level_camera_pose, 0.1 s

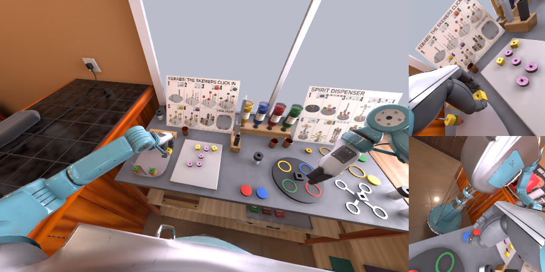R 356 419 185, 0 100 0, -89 0 -46, 10, tips 15 29 124, 16 65 125, 6 44 74. L -168 533 378, 0 100 0, -29 0 -96, 19, tips 15 -27 124, 22 -60 126, 4 -63 126. Base. Head 9 49. Camera 621, 0 75 66, 100 0 0
R589605296500600500411500454010t500500500i500500500m500500500 L458633345500600500471500404019t500500500i500500500m500500500 B500500500 E500500

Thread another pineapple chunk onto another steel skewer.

Rt499500500i499500500m500500499 L447629339500600500471500404005t501486496i499509497m500504498
